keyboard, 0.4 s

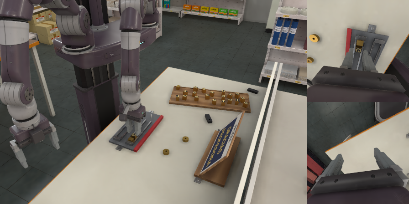R -361 578 567, 0 100 1, 69 -1 73, 94. L -91 693 805, 1 100 1, -89 0 46, 29. Base. Camera 751, -1 57 82, 100 2 0

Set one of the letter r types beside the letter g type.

L> d56 r6 w47 e2
